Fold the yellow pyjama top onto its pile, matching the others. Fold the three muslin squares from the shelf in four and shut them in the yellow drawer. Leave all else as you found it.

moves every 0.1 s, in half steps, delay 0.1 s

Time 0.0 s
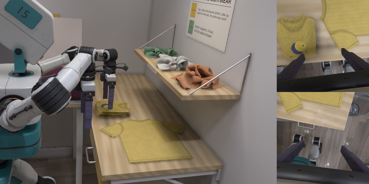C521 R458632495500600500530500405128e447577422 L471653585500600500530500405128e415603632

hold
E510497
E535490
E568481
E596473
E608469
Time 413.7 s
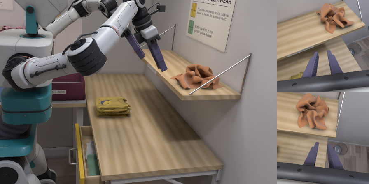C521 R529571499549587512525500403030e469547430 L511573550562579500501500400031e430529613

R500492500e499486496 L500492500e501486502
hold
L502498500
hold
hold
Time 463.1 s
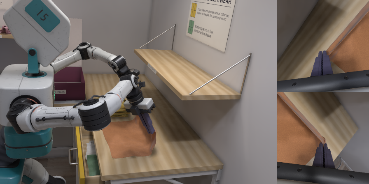C521 R527652516544589512576470443002e474596436 L514650586547587513461533414002e431593632

R460488486495498511500 L455484489499502512500
R462490486495498511500 L458488487499502512500
R477496492 L475494494
L492498498
R500500500 L500500500500500502500
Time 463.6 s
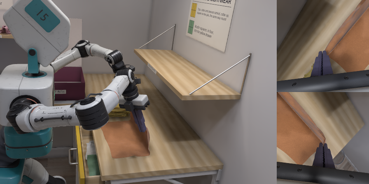C521 R518649513537593510579474445002e473594435 L505647583540591511457529415002e429591632

R500500500 L500500500
hold
hold
hold
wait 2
R483506496499498504500 L479504495499500504500
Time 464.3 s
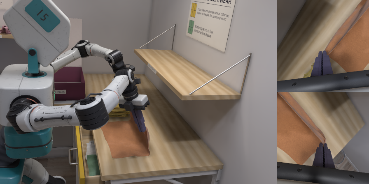C521 R518649513536593509579474445002e473594435 L505647583539591511457529414002e429591632

R468512490498498508500 L455510489498500508500
R462514488498498510500 L448512487498502508500
R462516488498498510500 L448516487498502510500
R461520490498498510500 L450520487498500510500
R464522489496500509500 L452520488498500510500e492498506
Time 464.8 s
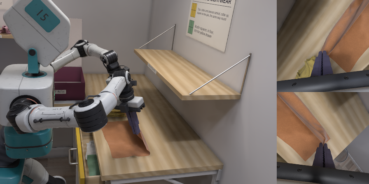C521 R510652511530595509582478447002e472595433 L494649580534594509455524414002e427592635

R462526488496500509500 L450524485498500510500
R462528488498500510500 L450528485498500510500
R462532488498500510500e496504491 L450534485498500510500
R463534491498500510500 L452536486498500510500
R467532492498500510500 L455536489497500512500
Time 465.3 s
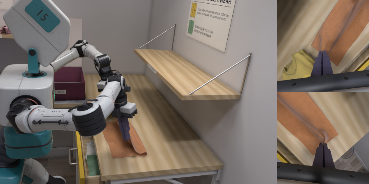C521 R499661508522597505584484448002e472597430 L480657575526596506453518414002e426593637

R470532490498500510500 L461534490498500510500
R475530492498500508500 L468532490498500508500
R479528493498500508500 L471530491498500508500
R481526493498500508500 L473528491500500508500
R483524496499500506500 L475528494500502508500
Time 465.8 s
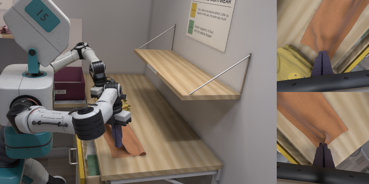C521 R492669505514599503585490448002e472601429 L470666572518598504452513413002e427597638

R487522495499500506500 L481526495499502506500
R491520496499500506500 L485524496499500506500e502506500
R497512497 L490516498e502502499
hold
R500500500
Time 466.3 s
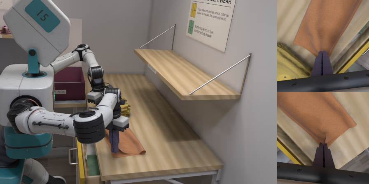C521 R489674505510599503585493448002e473603428 L466672571514599504451510413002e428598638

hold
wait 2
R500504498500500502500 L498506501500500502500
R502510499499500504500 L494514500499500504500
R502512499499502504500 L494516500499500506500
R502508499499502504500 L494514500499500506500
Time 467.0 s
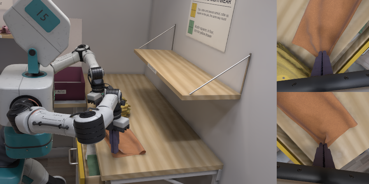C521 R489675505508600502585494448002e473603429 L466673571512599503451509413002e428599638

R502506500499500504500 L495510503
R502504500499500504514 L497508503499500504513
L498504501
L498502501501500502500
hold
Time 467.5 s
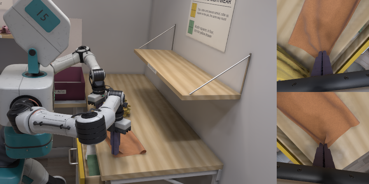C521 R490676505505600501585496448004e474604430 L465676571509600501451505413015e428601638

hold
hold
R500500500500500500517 L502498500500500500514
hold
hold
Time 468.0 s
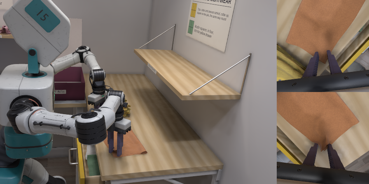C521 R490676504505600501585496448033e474604430 L465676571508600502451506413029e428601638

hold
R500500500500500500517 L500500500500500500515
hold
hold
hold
R500498500500500500503 L500500500500500500503
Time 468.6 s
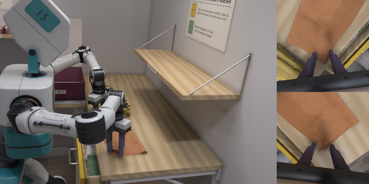C521 R490676504505600501585496448050e474604430 L465676571508600502451506413044e428601638

R499490498 L498492500
R497482495500500500503 L498482500500500500503
R496472493 L498472500
R496464493e490480491 L498466500500500500504
R495458495500502498500 L498462501500496498500
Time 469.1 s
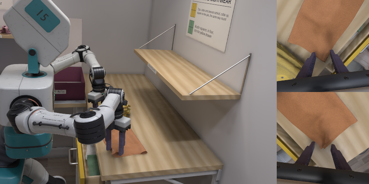C521 R489671503505600502585496448056e472601428 L464671571508600502451506413054e427599638

R495458495501506494500 L496460501501494496503
R495456495502506492500 L496456501499494496500
R497452497502506492504 L498452501499494496503e484470500
R496448499501506494500 L498448501501494496500
R497448497501506494500 L498448501501494496500
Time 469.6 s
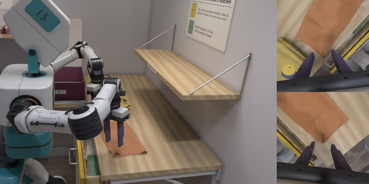C521 R488659502511599503582492443056e469596426 L463659572512599502456508411060e423592638

R499468498 L498468500
R498490500 L500490500
hold
hold
hold
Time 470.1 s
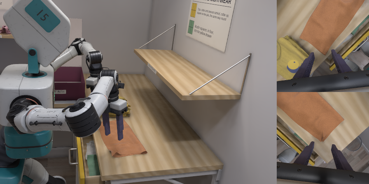C521 R487653502513599503581491442060e468595426 L463653572513599503458508410060e423590638

L500500500
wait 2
R471506509500490502493
R441512520497480503487e503490511
R431514526497476503500e506486518
R432514524497474503480
R434518522497474503500
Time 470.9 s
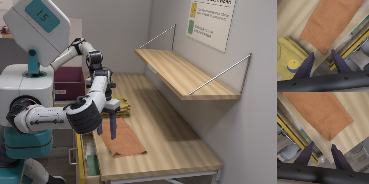C521 R476656506511599503588492454045e469593429 L463653572513599503458508410060e423590638

R436520523497474505494
R440522524497476505500
R442522524497476505500
R440524526499474506500e516492541
R440526526499472506497
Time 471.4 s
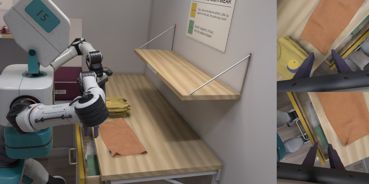C521 R459661512507600502597494477034e474591440 L463653572513599503458508410060e423590638

R440528526499472504500
R440532526499474504500
R444534527499474506500
R450534524499472506497
R460536521499472506500e512510549
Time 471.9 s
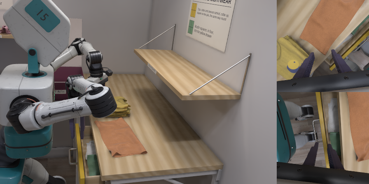C521 R443670519502600501600498503028e479592456 L463653572513599503458508410060e423590638

R469538515499474504500
R481540511500482502500
R487542509501490502500
R490544508502494500500
R492546506500494500500
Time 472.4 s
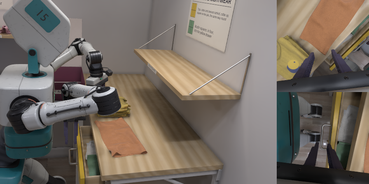C521 R436681523500600500598500520028e482598465 L463653572513599503458508410060e423590638

R495546505500494500500
R498544501500494500500
R498546500
R500548502e507524512
R500548500e505522514
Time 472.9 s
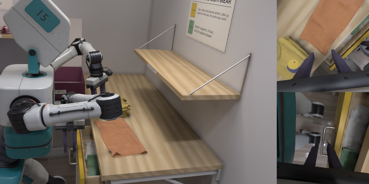C521 R435694523499600500597501525028e484605470 L463653572513599503458508410060e423590638

R500546500
R502536500
R500524500
hold
R500502500
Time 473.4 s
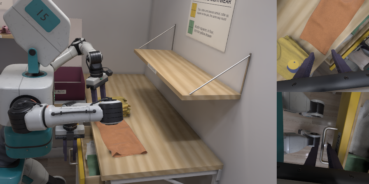C521 R435704523500600500597500525028e484611473 L463653572513599503458508410060e423590638

hold
R500500500500500500492
hold
hold
hold
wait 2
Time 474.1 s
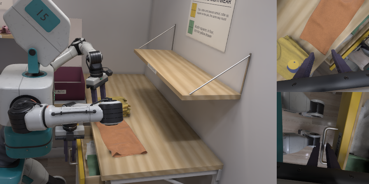C521 R435704523500600500597500525020e484611473 L463653572513599503458508410060e423590638

R500500500500500500494
hold
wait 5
B499500500
B497500500
B495500500
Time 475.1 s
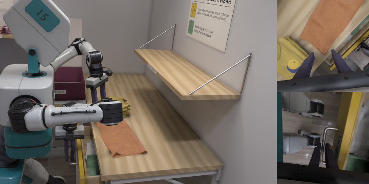C521 R435704523500600500597500525014e484611473 L463653572513599503458508410060e423590638

B494500500
B493500500
B492500500
B490500500
B489500500
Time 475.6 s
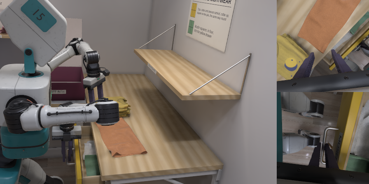C521 R431704522500600500597500525014e480610471 L459653570513599503458508410060e418590637

B488500500
B487500500
B486500500
B486500500
B485500500
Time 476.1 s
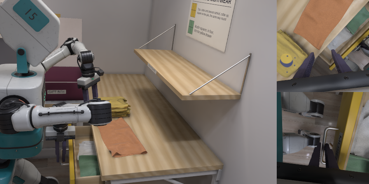C521 R423704520500600500597500525014e473611469 L452653569513599503458508410060e411590635

B484500500
B484500500
B484500500
B484500500
B483500500
